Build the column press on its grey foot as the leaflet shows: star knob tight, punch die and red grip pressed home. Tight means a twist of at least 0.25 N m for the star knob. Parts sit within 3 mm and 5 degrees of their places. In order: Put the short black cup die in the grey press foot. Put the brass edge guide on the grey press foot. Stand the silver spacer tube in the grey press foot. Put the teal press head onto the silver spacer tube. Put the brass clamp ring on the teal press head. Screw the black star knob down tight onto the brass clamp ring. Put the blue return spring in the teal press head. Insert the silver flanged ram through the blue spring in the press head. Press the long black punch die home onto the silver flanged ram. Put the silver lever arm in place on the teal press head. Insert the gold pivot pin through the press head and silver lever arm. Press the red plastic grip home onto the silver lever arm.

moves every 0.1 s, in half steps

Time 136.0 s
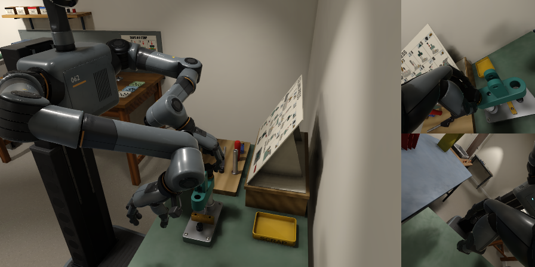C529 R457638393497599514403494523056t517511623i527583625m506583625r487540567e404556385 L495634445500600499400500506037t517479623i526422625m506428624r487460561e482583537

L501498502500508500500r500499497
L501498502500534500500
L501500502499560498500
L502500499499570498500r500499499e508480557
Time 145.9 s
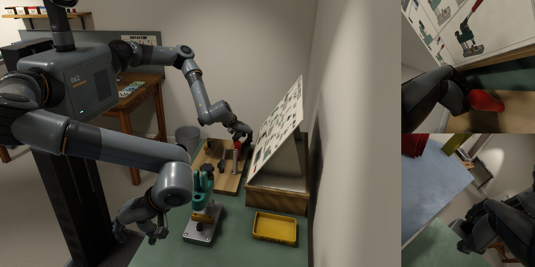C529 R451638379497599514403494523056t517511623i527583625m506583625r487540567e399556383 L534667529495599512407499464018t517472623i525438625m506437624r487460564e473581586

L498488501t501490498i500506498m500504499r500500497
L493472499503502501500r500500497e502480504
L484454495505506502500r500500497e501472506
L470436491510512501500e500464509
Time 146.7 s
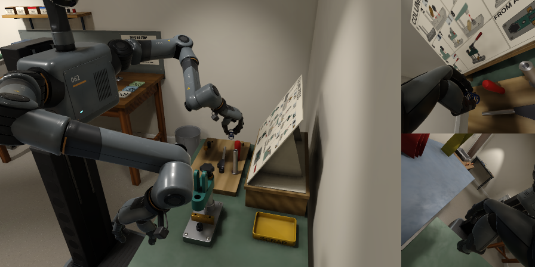C529 R451638379497599514403494523056t517511623i527583625m506583625r487540567e399556383 L521644524495596527402501479018t517472623i525438624m506437624r487459558e473570589

L435422451519524506500
L440426439514526506500
L447432426508528507500e525480462
L453438416504530507500e525484453
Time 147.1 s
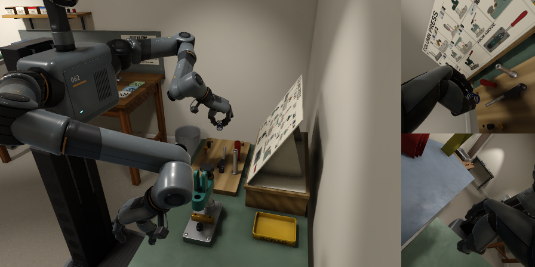C529 R451638379497599514403494523056t517511623i527583625m506583625r487540567e399556383 L509630514498593536400499496018t517472623i525438624m506437624r487458557e476566583

L461444410501530506500e528488446
L467450404498528505500e526492438
L471456400496526505500e526490434
L473462399494524506500
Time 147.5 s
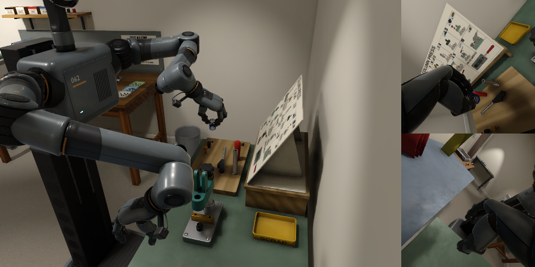C529 R451639379497599514403494523056t517511623i527583625m506583625r487540567e399556383 L501618492503593536402495520018t517472623i525438624m506437624r487458557e482564570

L474464396494524506500
L469470396496522505500
L469472396496520502500
L467474395496518502500e505492413
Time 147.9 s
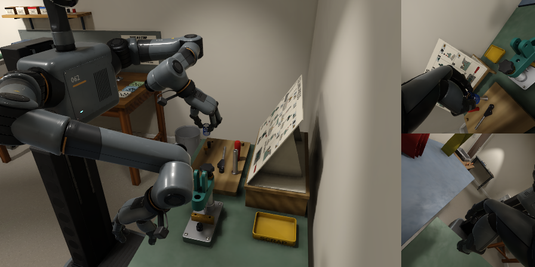C529 R451638379497599514403494523056t517511623i527583625m506583625r487540567e399556383 L495611469506594533407493536018t517472623i525438624m506437624r487458557e485563552

L465476396498516501500e499488410
L462480396498516501500e491488407
L460484396498514501500e483490405
L463490397498514501500e477492410
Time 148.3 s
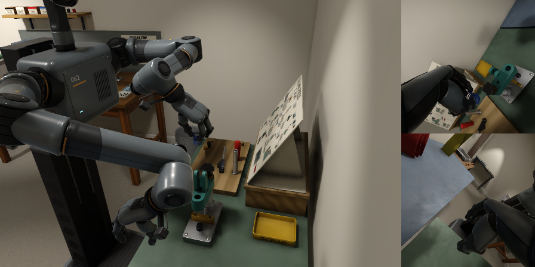C529 R451639379497599514403494523056t517511623i527583625m506583625r487540567e399556383 L488606446508595531412492547018t517472623i525438624m506437624r487458557e483561531

Re498496501 L465498396497514499500
L476516404493512499500
L490534417488512502500
L506562440481512503500
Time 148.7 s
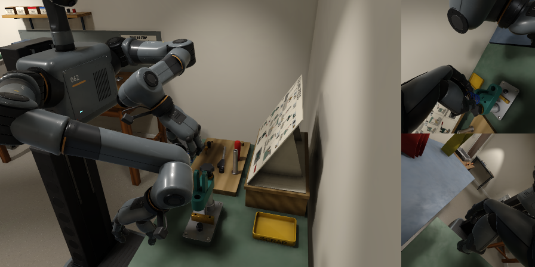C529 R450638379497599514403494523056t517510623i527583625m506583625r487540567e399556383 L482609425510596527417493555018t517472623i525438624m506437624r487458557e477561514

L523578463478512505500
L527584483478510505500
L524578498481508503500
L516558505
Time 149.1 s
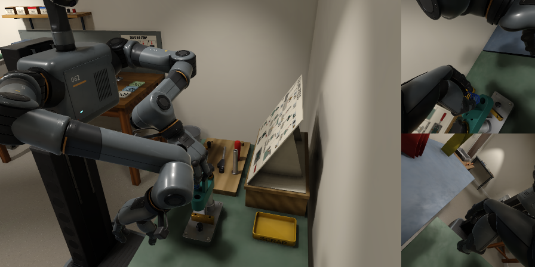C529 R451638379497599514403494523056t517510623i527583625m506583625r487540567e399556383 L486624419509599514421498561018t517472623i525438624m506437624r487458557e478572517

L509538504494502501500
L503518501
L501508502
hold
